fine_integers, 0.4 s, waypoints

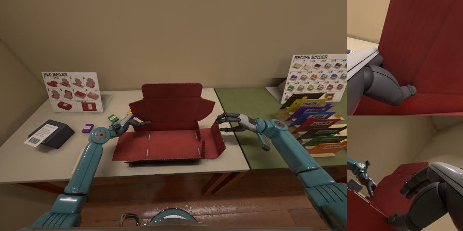R 474 -216 124, 17 84 -51, 10 50 86, 43, tips 16 19 124, 21 76 126, 4 77 125. L 528 127 86, 15 -88 -45, -99 -14 -6, 0, tips 18 -41 123, 21 -52 126, 4 -53 125. Base. Head 0 48. Camera 137 -1 565, 67 0 -74, 0 -100 0
47360,-21601,12425,2560,26351,14982,4307,1582,1866,12394,2087,7645,12551,437,7700,12527,52760,12658,8632,16576,-14944,10746,0,1839,-4140,12273,2139,-5227,12620,359,-5311,12468,0,0,0,-8,8371

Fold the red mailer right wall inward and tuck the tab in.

47148,-15589,15071,1009,27687,14095,4405,1530,1811,12493,2084,7664,12553,432,7737,12496,52302,12532,7087,16686,-14949,10361,0,2016,-7327,10467,1845,-2430,11148,503,-4087,11825,9,-1,0,-26,8385
